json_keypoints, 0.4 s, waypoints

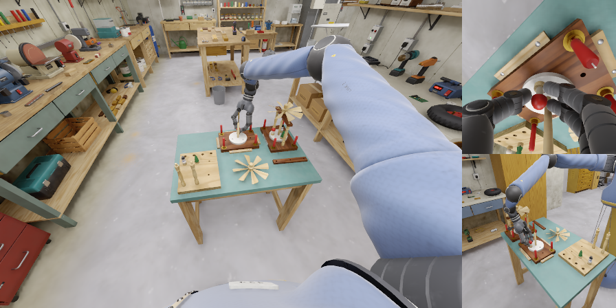R 955 -230 79, -22 29 -93, -71 -70 -5, 20, tips 0 -23 176, 15 15 176, -15 23 178. Base. Camera 138 -20 698, 69 -13 -71, -19 -98 0
{"arm": {"points": [981.9, -265.3, 190.7, 969.5, -216.5, 80.0, 941.3, -244.2, 78.0], "thumb": [0.0, -22.7, 176.0], "index": [15.2, 15.5, 176.2], "middle": [-15.2, 23.3, 178.3]}, "base": [0.0, 0.0, 0.000]}

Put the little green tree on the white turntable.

{"arm": {"points": [981.6, -264.9, 191.7, 973.8, -211.5, 81.3, 936.4, -248.3, 78.7], "thumb": [0.0, -29.2, 176.9], "index": [15.2, 27.0, 178.4], "middle": [-15.2, 27.7, 178.4]}, "base": [-0.1, 0.0, 0.000]}
